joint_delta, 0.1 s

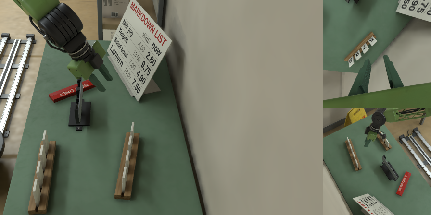R joints 8 34 82 29 46 -20, 1005 -45 274, 39 30 -87, 2 94 34, 34. Torso joints 579. Base. Camera 1453 -787 937, -25 72 -65, 91 40 9

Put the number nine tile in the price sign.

R515518472477565311500 B500500500
